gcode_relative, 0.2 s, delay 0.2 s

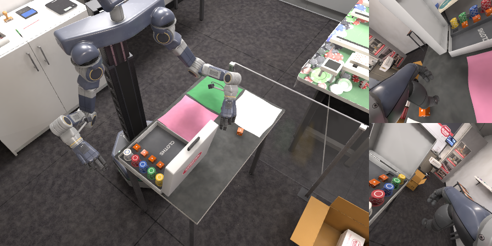R 404 -403 182, 25 5 -97, 95 17 26, 45, tips 15 16 125, 24 77 126, 7 77 126, -10 40 66, -21 39 59. L 540 225 95, 7 -9 -99, -66 74 -11, 46, tips 15 -16 125, 24 -77 126, 6 -77 125, -10 -40 66, -22 -39 60. Base. Camera 1118 -474 1284, -48 37 -80, 63 78 -2

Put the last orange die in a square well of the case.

T1 G91 G1 X0.0 Y0.4 Z0.2 A0.0 B0.0 C0.0 S45.6
T2 G91 G1 X21.8 Y31.1 Z-8.7 A-0.3 B-0.4 C-4.0 S47.0
